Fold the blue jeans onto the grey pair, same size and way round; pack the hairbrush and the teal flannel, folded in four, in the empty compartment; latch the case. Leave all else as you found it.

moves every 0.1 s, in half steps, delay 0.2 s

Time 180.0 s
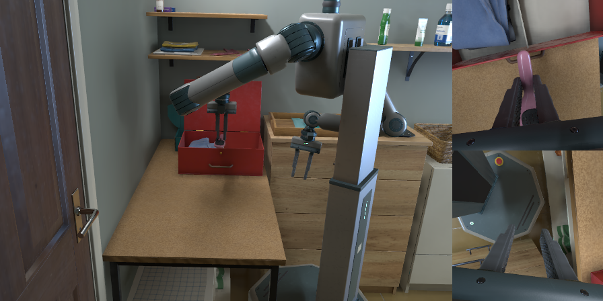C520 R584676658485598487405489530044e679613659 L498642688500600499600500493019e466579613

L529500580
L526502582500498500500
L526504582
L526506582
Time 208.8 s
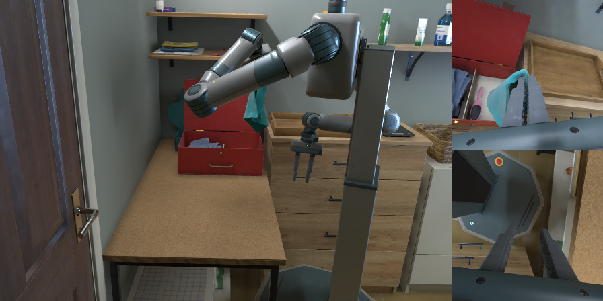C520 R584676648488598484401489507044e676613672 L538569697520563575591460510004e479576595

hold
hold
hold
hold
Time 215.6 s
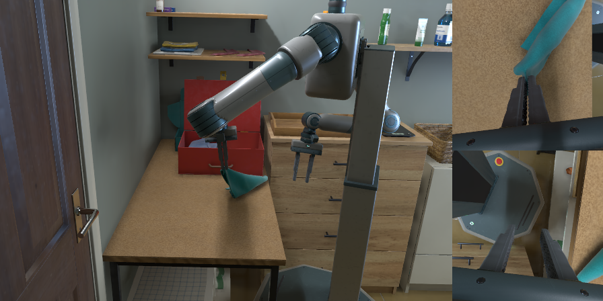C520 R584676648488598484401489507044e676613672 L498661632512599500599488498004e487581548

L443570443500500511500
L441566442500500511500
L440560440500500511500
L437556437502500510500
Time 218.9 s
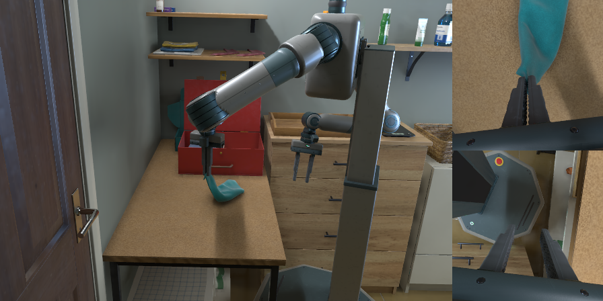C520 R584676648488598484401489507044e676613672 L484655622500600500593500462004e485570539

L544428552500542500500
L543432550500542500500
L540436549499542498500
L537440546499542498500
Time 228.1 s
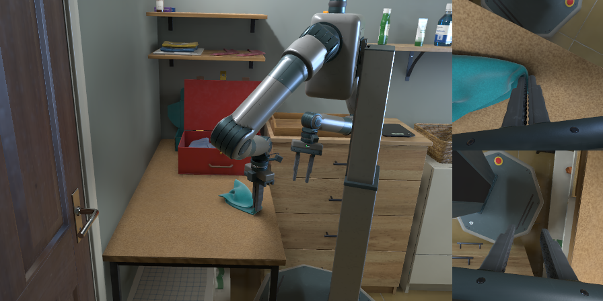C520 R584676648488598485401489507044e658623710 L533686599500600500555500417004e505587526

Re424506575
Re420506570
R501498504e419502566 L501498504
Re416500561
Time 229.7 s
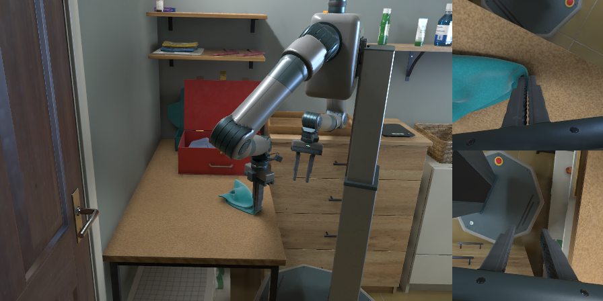C520 R584675648488598485401489507044e638623728 L533685599500600500555500417004e505586526

R503490501
hold
hold
hold
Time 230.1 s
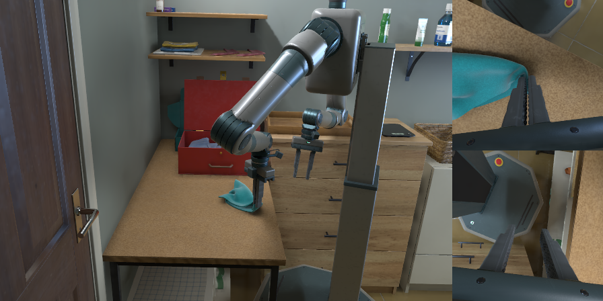C520 R584672648488598485401489507044e638620729 L533682599500600500555500417004e505583526

hold
L501498504
L500498506 B499502501
L499498513 B498503503
L496498517500502500500 B497505504
L495498521 B496506504
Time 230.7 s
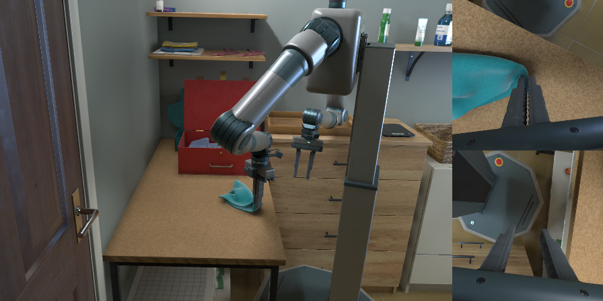C520 R584672648488598485401489507044e638620728 L533681599500600500555500417004e505584526

L494498528 B495507505
L494500530500502500500 B494508506
L492500535500504500500 B493509507
L491498540 B492510508
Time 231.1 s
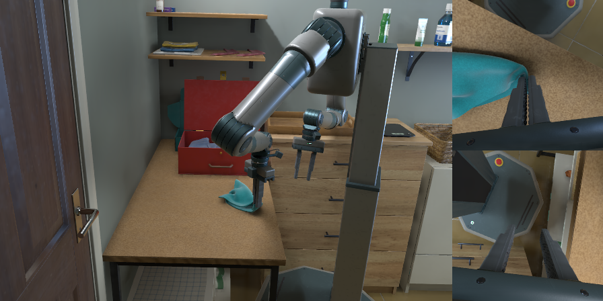C520 R585672644488598485401489505044e637620725 L533681599500600500556500417004e506585524

L489498545501504502500 B492511509
L490498548501504502500 B492512509
L489500548500504500500 B492513509
L488498551500504500500 B491513510
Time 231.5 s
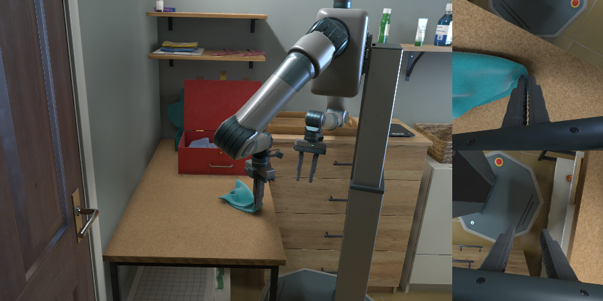C520 R586672637488598484401489503044e636620720 L534682598500600500555501417004e508588523

L486498553500504500500 B490513510
L486498555500506500500 B490514510
L486498557 B490514510
L487498554500506500500 B491514510
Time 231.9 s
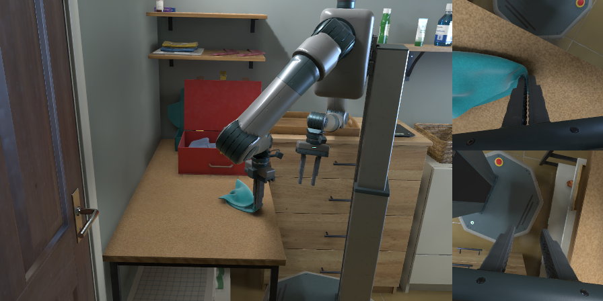C520 R587672630489598484401489500044e635620714 L533682598500600500556500417004e509590521

L487498554 B491513510
L488498553500504500500 B491513510
L488498551501504502500 B491512510
L489498551501504502500 B491512509
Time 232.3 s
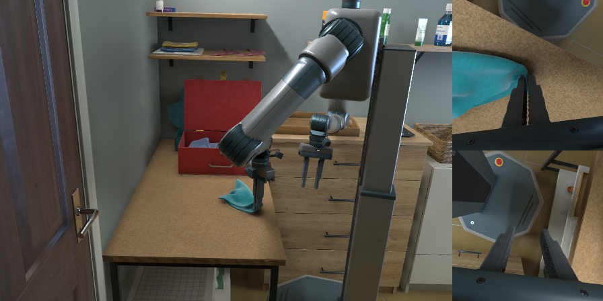C520 R589672622489598484401489497044e634620708 L533682598500600500556500417004e512592520

L490498546500504500500 B492511508
L490498542500504500500 B493511508
L489498538 B494509507
L490498533500502500500 B494508506
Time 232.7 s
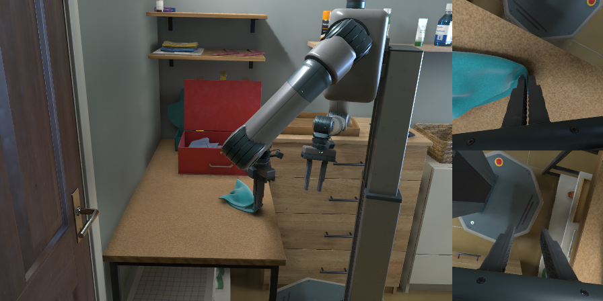C520 R591672616490598483401489494044e634620702 L534682598500600500555500417004e514593519

L493498531500502500500 B495507505
L496498526 B496506505
L497498521500502500500 B496505504
L498498517 B497504502
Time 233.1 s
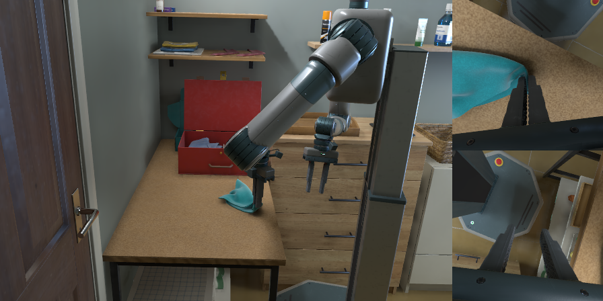C520 R592672612490598483401489493044e633620699 L533682599500600500556500417004e515594519

B499502501
hold
hold
hold
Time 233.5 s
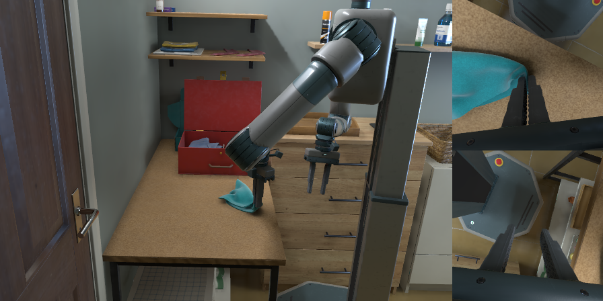C520 R592672610490598483401489492044e633620698 L533681599500600500555500417004e516594519

hold
hold
R495496507
R488492519502498502500
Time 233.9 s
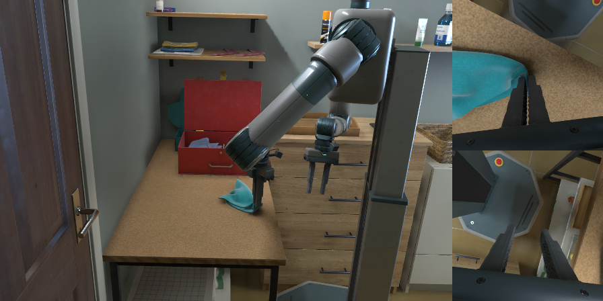C520 R592672611490598483401489492044e633620698 L533681599500600500555500417004e516594519

R472486541504496501500
R458480559506492501500
R443476576509490502500
R431474583511488502500
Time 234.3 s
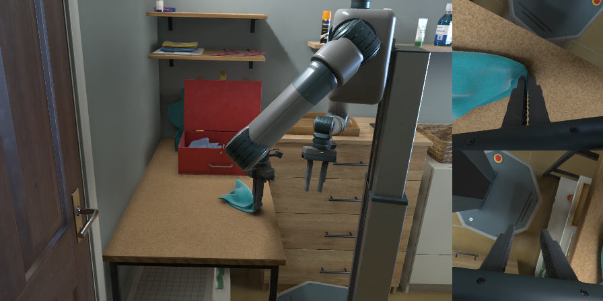C520 R588670616490598485401489490044e630619702 L533681599500600500555500417004e516594519

R423474585513488501500
R417478578513488501500
R413482571511488504500
R411488561511488504500
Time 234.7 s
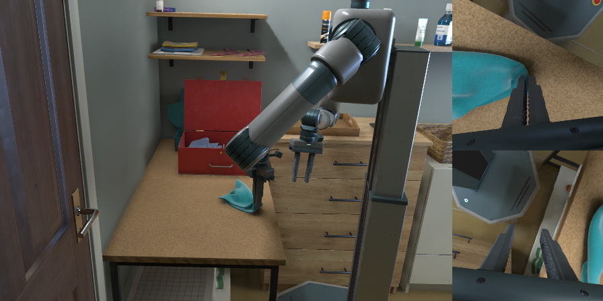C520 R575666631490599490402489483044e619615711 L533682599500600500555500417004e516594519

R408494554511486502500
R404498546508482498500
R397500544507480496500
R392502541505480497500
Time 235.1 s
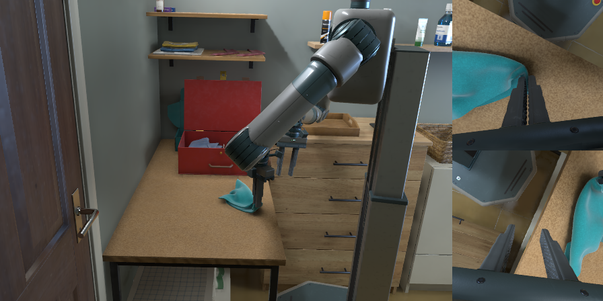C520 R560665641490599495404489474044e607611717 L533681599500600500555500417004e516594519

R389502535505480497500
R388504531505480497500
R387506525505480497500
R387506519506478499500
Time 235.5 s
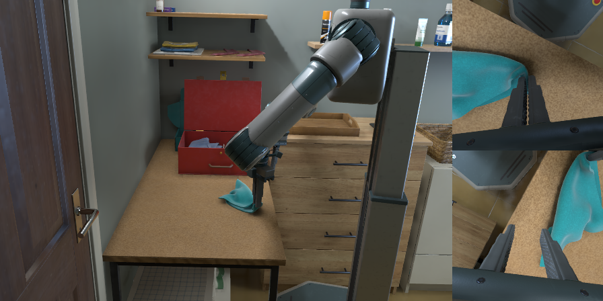C520 R541666647493600498408493462044e593606719 L533682599500600500555500417004e516594519

R387508509505476497500
R388510494503472497500
R389516480503468495500e409484449
R394520464501466494500e408486437
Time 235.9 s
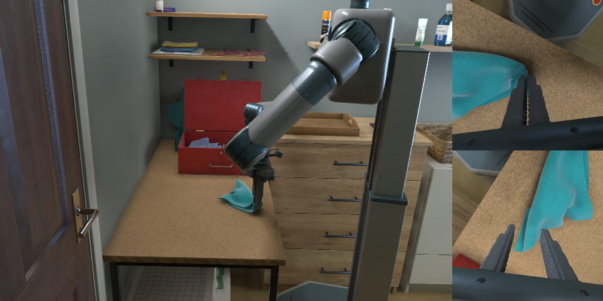C520 R521668650496600500414496449044e577602716 L533681599500600500555500417004e516594519

R407524449501466494500
R423526439501468496500
R445528428500474500500
R461528427500478502500
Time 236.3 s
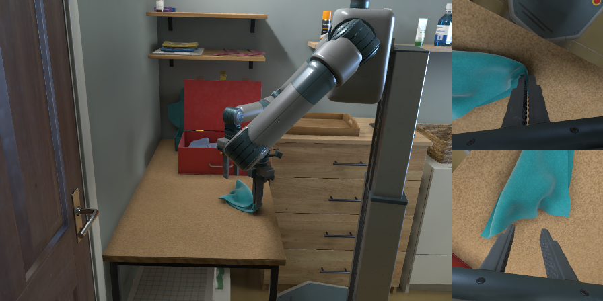C520 R505672643501600500426500433044e562600704 L533682599500600500555500417004e516594519

R478524437500484502500
R488516454500490502500
R496508474
hold
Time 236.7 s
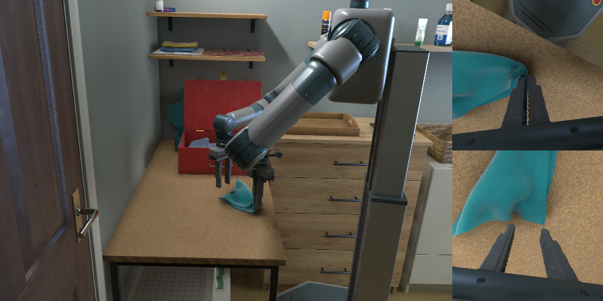C520 R499676632500600500433501425044e556601694 L533681599500600500555500417004e516594519

hold
hold
R506502499498498500500
R507508496498496500496
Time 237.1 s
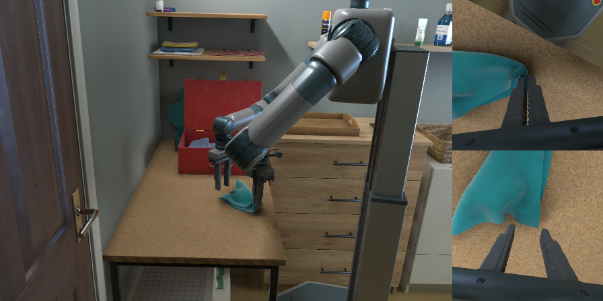C520 R499677630500600500434500425044e555601693 L533682599500600500555500417004e516594519

R515518493500494500500
R518526490500492500497
R522532487500490500500
R520534489500488500500
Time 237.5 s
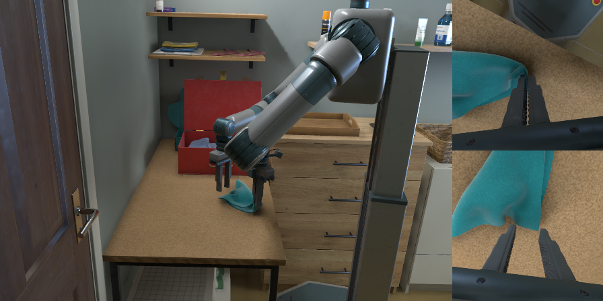C520 R500680629500600500436500423037e556602692 L533682599500600500555500417004e516594519

R515532493500490502500
R512532497
R508528498
R506526499
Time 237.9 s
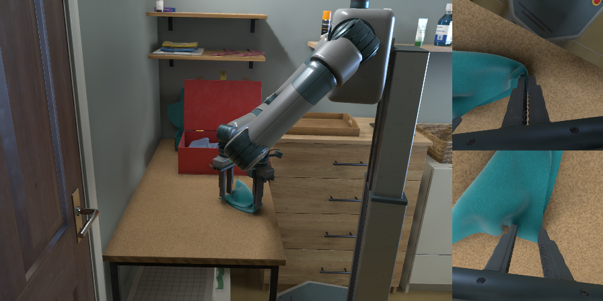C520 R503686628500600500441500419037e558603691 L533682599500600500555500417004e516594519

R502520500
R502516500
R502512500
hold
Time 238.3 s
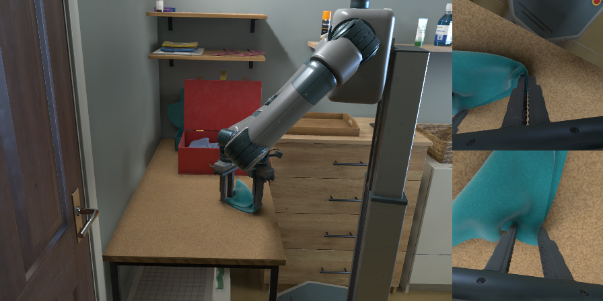C520 R503689627500600500441500419037e559604690 L533681599500600500555500417004e516594519

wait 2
R500508502
R497506503
R492504502
R486502503
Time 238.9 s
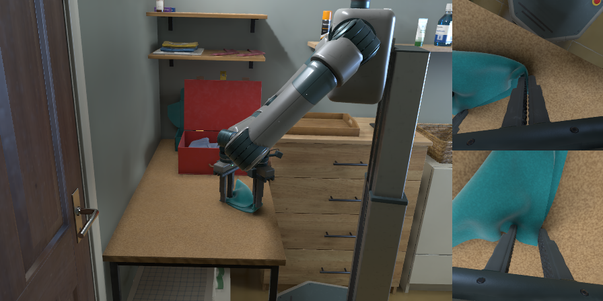C520 R503689627500600501441501419037e558604689 L533682599500600500555500417004e516594519

R479502507
R475502508
R473502508498500502497
R475504508498500502496
